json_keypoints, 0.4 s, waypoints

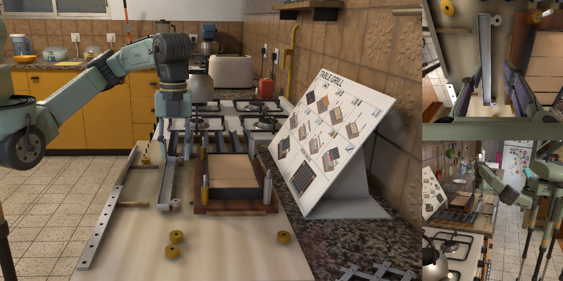R 604 -72 88, 1 0 -100, 98 -21 1, 42. Base. Camera 481 -860 401, 25 91 -34, 97 -26 1
{"arm": {"points": [603.0, -71.6, 208.4, 573.3, -65.6, 88.2, 634.0, -78.6, 88.6]}, "base": [0.0, 0.0, 0.000]}

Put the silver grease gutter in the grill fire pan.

{"arm": {"points": [588.1, -54.1, 191.8, 557.4, -48.1, 71.8, 618.0, -61.4, 71.7]}, "base": [0.2, 1.1, 0.000]}
